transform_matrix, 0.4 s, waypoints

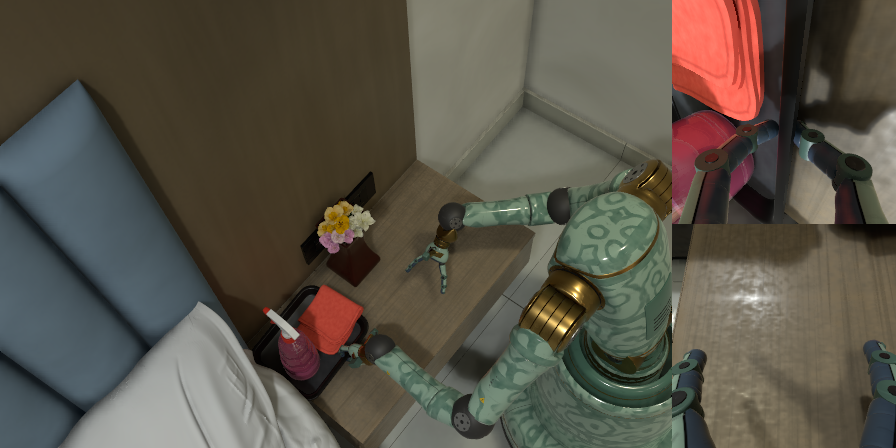R 445 120 66, -4 67 -74, 100 6 0, 83, tips 0 -50 96, 0 49 97. L 484 373 18, 55 17 -82, -83 -5 -56, 4, tips 0 7 98, 0 -8 97. Camera -84 728 1768, 40 -30 -86, -75 -65 -12
right matrix: -0.045 0.998 -0.039 0.445 0.744 0.060 0.666 0.120 0.667 0.001 -0.745 0.066; gripper: 0.083; thumb: 0.000 -0.050 0.096; index: 0.000 0.049 0.097
left matrix: 0.138 -0.825 0.548 0.484 -0.984 -0.052 0.170 0.373 -0.112 -0.562 -0.819 0.018; gripper: 0.004; thumb: 0.000 0.007 0.098; index: 0.000 -0.008 0.097

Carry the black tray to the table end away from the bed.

left matrix: 0.137 -0.825 0.549 0.486 -0.984 -0.051 0.170 0.372 -0.112 -0.563 -0.819 0.018; gripper: 0.000; thumb: 0.000 -0.020 0.078; index: 0.000 0.025 0.070
